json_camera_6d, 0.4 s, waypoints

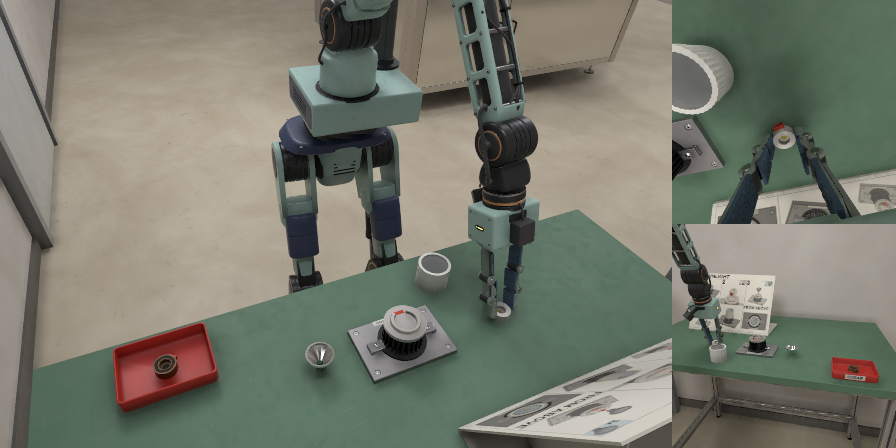R 282 131 807, 11 91 41, 89 -27 36, 33. Base. Camera 1506, 3 -76 -65
{"arm": {"position": [0.282, 0.131, 0.807], "rotation": [-0.435, -0.322, 0.841, 0.893, -0.271, 0.359], "gripper": 0.033}, "base": [0.000, 0.000, 0.000]}

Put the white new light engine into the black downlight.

{"arm": {"position": [0.283, 0.126, 0.803], "rotation": [-0.428, -0.324, 0.844, 0.897, -0.266, 0.353], "gripper": 0.021}, "base": [0.000, 0.000, 0.000]}
